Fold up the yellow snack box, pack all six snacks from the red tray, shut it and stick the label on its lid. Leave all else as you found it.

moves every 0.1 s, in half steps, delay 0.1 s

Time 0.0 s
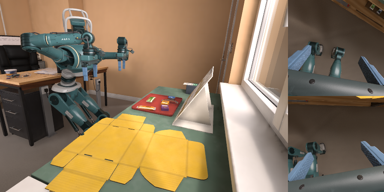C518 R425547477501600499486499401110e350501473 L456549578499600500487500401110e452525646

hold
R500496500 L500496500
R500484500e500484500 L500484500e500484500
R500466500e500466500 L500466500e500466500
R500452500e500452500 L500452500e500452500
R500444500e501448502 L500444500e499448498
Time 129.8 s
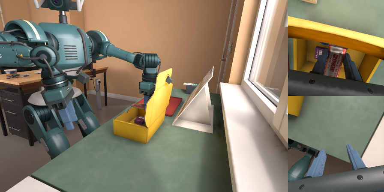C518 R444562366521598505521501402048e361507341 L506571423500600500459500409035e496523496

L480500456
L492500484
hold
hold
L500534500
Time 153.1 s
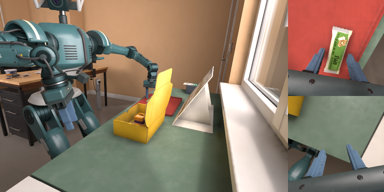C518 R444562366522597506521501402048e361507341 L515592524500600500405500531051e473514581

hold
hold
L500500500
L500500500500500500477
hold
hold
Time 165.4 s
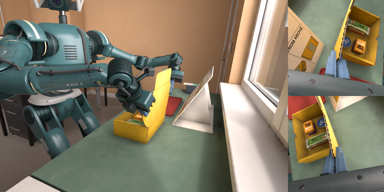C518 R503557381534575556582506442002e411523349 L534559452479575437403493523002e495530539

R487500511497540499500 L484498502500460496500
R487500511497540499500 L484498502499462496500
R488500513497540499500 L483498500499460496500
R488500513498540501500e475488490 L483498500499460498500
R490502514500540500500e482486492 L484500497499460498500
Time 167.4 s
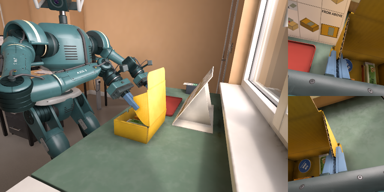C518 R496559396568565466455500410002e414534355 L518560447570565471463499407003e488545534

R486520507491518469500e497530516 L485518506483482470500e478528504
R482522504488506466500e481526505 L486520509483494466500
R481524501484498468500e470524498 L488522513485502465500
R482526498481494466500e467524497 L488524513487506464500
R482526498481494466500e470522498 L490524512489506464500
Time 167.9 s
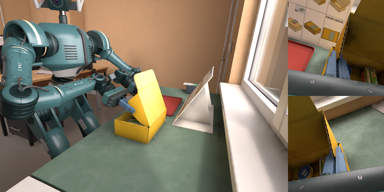C518 R493563399581539456451504413002e412541358 L514565448586539469468495405003e483551536

R486524497483496470500 L493524511489506466500
R489522498487498475500 L495520510492504473500
R493514498493498486500 L496514508496502482500
hold
R499504496
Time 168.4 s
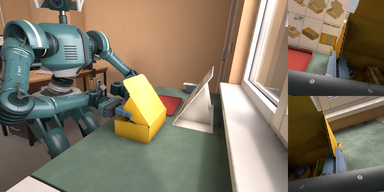C518 R490568399589515457456503410002e407545358 L512569449591516462462497408003e478555543

hold
L503502503498498501540
L503500503498498501540
L501502502500500500540
L499502498501500502540
L499502498501500502540
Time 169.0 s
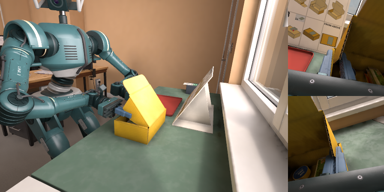C518 R490568399589516456455503411002e407546358 L512569450591515462463496407023e478555543

L499500498500500500534
hold
L500502500
hold
hold
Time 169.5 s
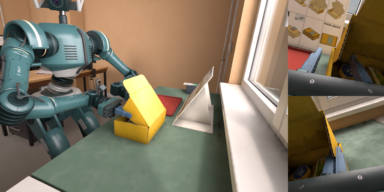C518 R490568399589516456456503410002e407546358 L512569450591516462463496407066e478555543

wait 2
L496500501
L474496512
L451492522e490504514
L446490533507506502500
L461490538512512504500
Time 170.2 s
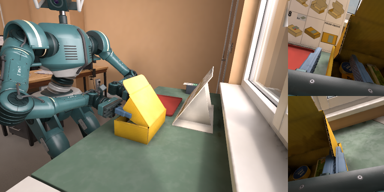C518 R490568399589516456456503410002e407546358 L507569452591516462462497407066e477555545

L485496542520518508500
L508498540525522510500
L521498539527524509500
L524496536529526509500
L527494526529526510500
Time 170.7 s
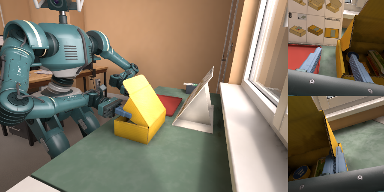C518 R490568399589516456456503410002e407546358 L504567462583530452448510415066e478543561

L530488517528526511500
L530484512528526511500
L530484512529526510500
L530484512529526510500
L529482510528524511500
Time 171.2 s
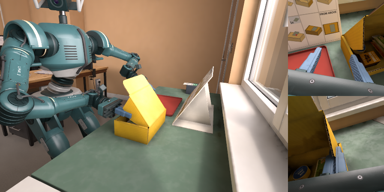C518 R490568399589516456456503410002e407546358 L511564468567550445428523435066e480525572

L524476508528524511500
L518466502529526510500
L510456492529526510500
L503448486528526511500e529454474
L500442483528526511500e532454467
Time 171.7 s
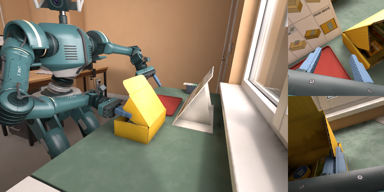C518 R490568399589516456456502410002e407546358 L517556469549569447414529459066e483512572

L501442485529526510500e533462462
L498442484529526510500
L499442485530524512500
L499444481529524510500
L498452477528526511500
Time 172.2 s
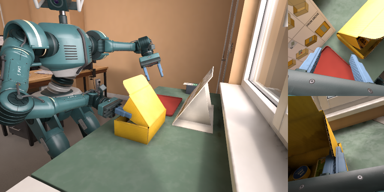C518 R490568399589516456456502410002e407545358 L517541465530585457405527488066e491502562

L493466469528526511500
L491478459528526511500
L487490447529526510500
L486498444529524510500
L485502442529524509500
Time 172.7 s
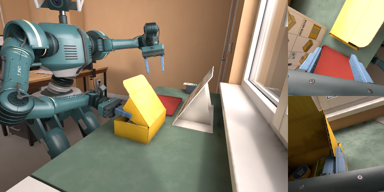C518 R490568399589516456456502410002e407545358 L515532455512596475403517517066e499495542

L484502440527524509500
L480506433525524510500e501480393
L475512426522520509500
L469518428514512503500
L466522436
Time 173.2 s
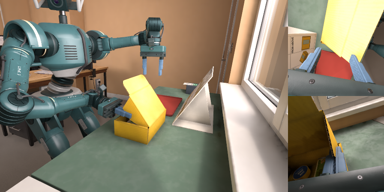C518 R490568399589516456456502410002e407545358 L511533441501600496407503538066e501490513

L477516461
L493506486
hold
hold
L488516502
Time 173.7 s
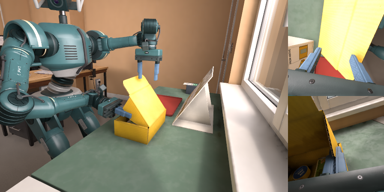C518 R490568399589516456456502410002e407545358 L506537430500600500409500541066e500491504

L475532507
L472542510
L476548511
L483556506501498504500
L491560503502498506500e502522499
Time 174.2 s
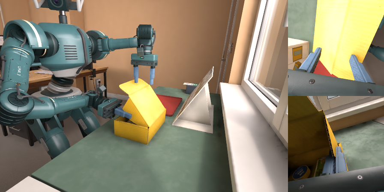C518 R490568399589515456456503410002e406546358 L501543432500600500409500541066e501495506

L502558499505500513500e500526487
L511554496509500518500
L517546494509500520500
L517536494508500516500
L513522495503500509500
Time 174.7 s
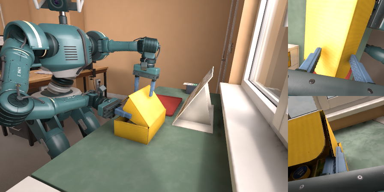C518 R490568399589516456455502411002e407546358 L501556431487599506409486540066e500502503

hold
hold
hold
R498500501502500499528
hold
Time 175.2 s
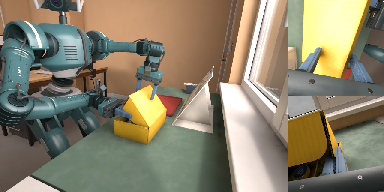C518 R490568399588516456455502411002e407546358 L502558431482598507410481540066e500503500

hold
hold
hold
hold
R502500499
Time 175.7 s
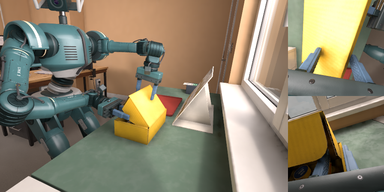C518 R490568399588516456455503411030e407546358 L502558431483598507410481540066e500503501

hold
R488498507
R460494519e490504502
R444490521499496503500e480498492
R443490508496488506500e466484476
R456494484493480511500e447460454
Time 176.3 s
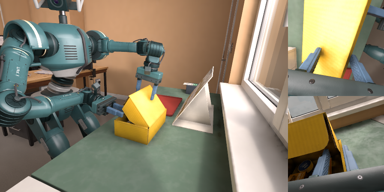C518 R482566402589517458457502410030e404546358 L502558431483598507410481540066e500503501

R471496462493472515500e430432438
R485498452492468520500 L498508501498500494500
R493496452492466520500 L492516503494500485500
R501490457492466520500 L489522506489500476500
R507486461492466520500 L488528507487500471500
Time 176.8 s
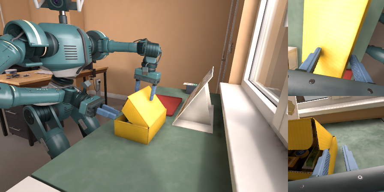C518 R476565392594529481482491402030e387530344 L501560431489599505409488540067e500503502

R512484464491466521500 L488530507486500469500
R512482464491466521500 L488532507486498469500
R512482468492468520500 L489534506486498469500
R511486472494472517500 L491534505486500469500
R508490480496480512500 L492530503487500471500
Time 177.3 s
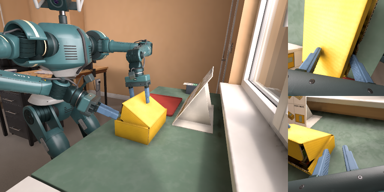C518 R478561384590544502511484402030e373512340 L498566433515599494410516540067e502504510

R505494490 L494526502489500476500
L496518501492500484500
L498510501
R500500500500500500500
hold
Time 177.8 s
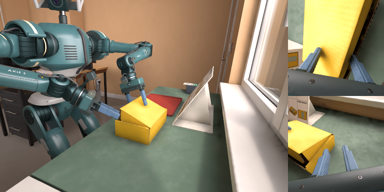C518 R479560381587549510520483404030e371508339 L497571433533593485415536537067e502506511

hold
R507502502498490507470 L495504504503500509540e501496502
R516504503495478515500 L488508507509500520540e500496496
R523502504494470517500e542452497 L486510507512500527538e500498494
R524502506494470517500e553434500 L480510509513502529500e499510498
R520498503495474515500e553428504 L484510508512502526500
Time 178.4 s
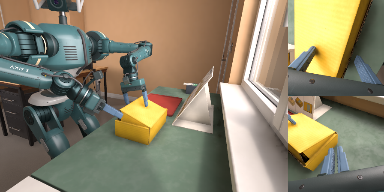C518 R482560382579557521536483408003e375503339 L494572434520598491411522539095e502505511

R514502503494480513500e550432509 L486510507509500520500
R510502503495484510500e550432514 L489508504508500516500
R509502501495486510500e547436517 L489508504506500517500
R510502498495488510500e540454515 L489510504505500513500
R511502500496488508500e529480510 L492510503503500509500
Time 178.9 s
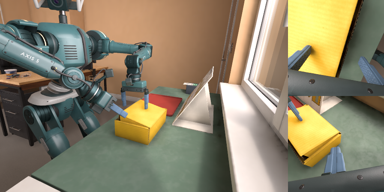C518 R486560382569566530553483417000e389485341 L491574436504600498409505540110e502507510

R510500503498486507500e511506500 L496510501
R510500503498486507500e502526495 L498512501502500506500
R510500503497486510500e502534493 L498512501504500505500
R513500501496480512500e511538494 L498514501
R518500502493474515500e527538499 L498520501
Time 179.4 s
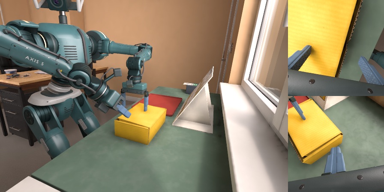C518 R489560383560572536564485424000e392487342 L490576436501600500409501540110e501509509

R520500501492468518500e543524506 L500518500
R522500502492466520500e556510513 L500512500
R522500502494468519500
R522500502492468520500
R522500501492470518500
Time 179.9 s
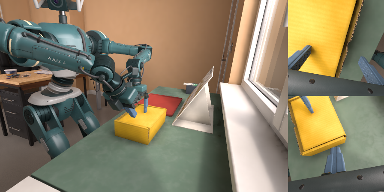C518 R494560383535582545584494446000e403492344 L490577436501600500409501540110e501510509

R517500500493474515500
R510500498497484510500
hold
R502502499
hold
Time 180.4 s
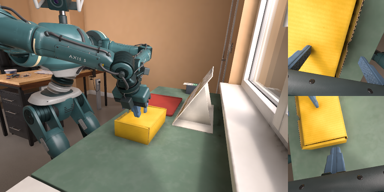C518 R497560383520586546592501460000e414493348 L490577436501600500409501540110e501510509

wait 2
L497470503501500504460
L495434508501500504460
L498410530501500502460
L504416556500500500460
L509438571500500500460
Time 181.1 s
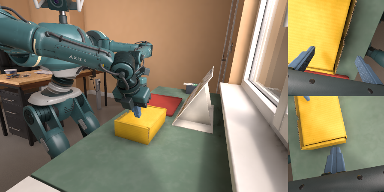C518 R497560383520586546591500460000e415493348 L490566439500600500408500540089e502505512

L513462570501500502460e500476570
L508484546501500502460
L504494518
hold
hold
